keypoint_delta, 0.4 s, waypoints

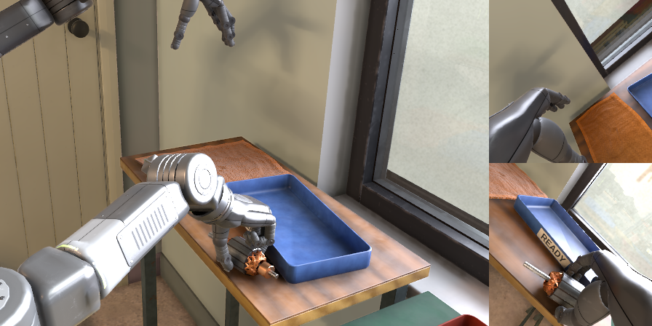R 19 505 768, 11 99 10, 72 -15 68, 49, tips 15 15 124, 24 79 126, 6 79 125, -10 40 66, -21 39 59. L -72 250 1140, 0 100 0, -90 0 -43, 96, tips 15 12 123, 21 -106 124, 4 -106 125, -13 -107 122, -28 -104 102. Camera 534, 2 41 91, 100 -4 0

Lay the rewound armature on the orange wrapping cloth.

R500506500516497515483504484t502529493i499486497m500487497r500500497l500500498 L500500500500500500500500500
